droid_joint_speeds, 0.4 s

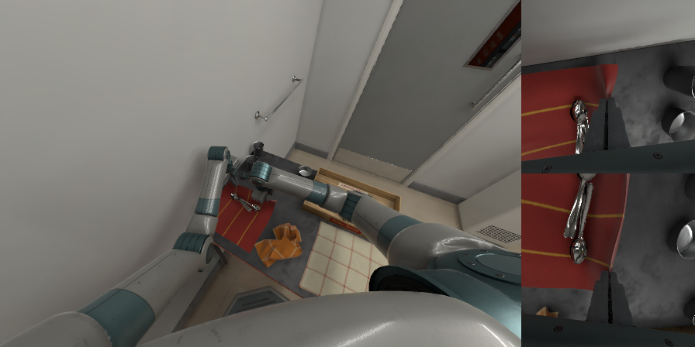R joints 38 24 -61 104 31 -104 11, 557 -138 869, 18 -16 -97, 73 -64 24, 2. L joints 32 -11 -16 75 4 -96 69, 679 -1 869, 18 -16 -97, 73 -64 24, 2. Torso joints 870. Base. Head -12 50. Camera 131 -17 1590, 62 -13 -77, -21 -98 0

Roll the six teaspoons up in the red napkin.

[-0.03, -0.08, -0.18, 0.12, -0.29, -0.16, 0.17, 1.00, -0.24, 0.11, 0.02, 0.40, 0.12, 0.08, -0.04, 1.00, -0.001, 0.000, 0.000, 0.000, 0.00, 0.00]
